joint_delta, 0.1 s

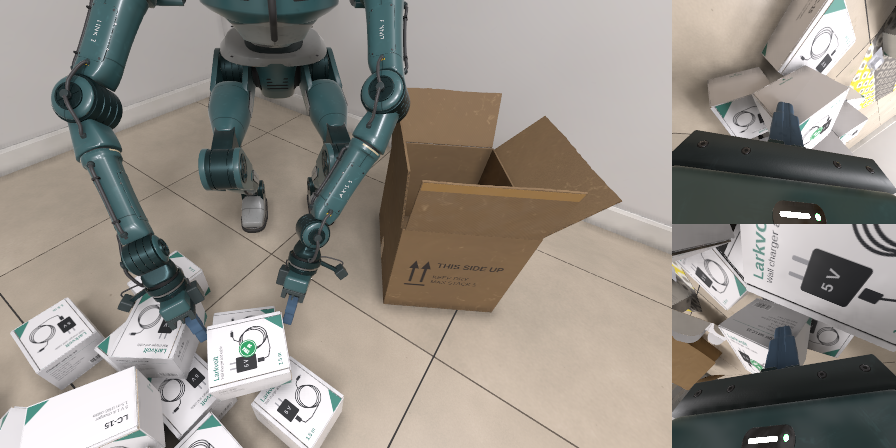R joints 40 27 -77 49 77 -29 -94, 526 -204 208, 33 30 -89, -88 -25 -41, 0. L joints 52 -1 -118 40 47 -18 -23, 512 -23 207, 42 -32 -85, 83 -24 50, 0. Torso joints 20. Camera 891 -6 860, -70 15 -70, 17 99 4

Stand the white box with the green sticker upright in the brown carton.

R507519496547488489527500 L515519521557459476531500
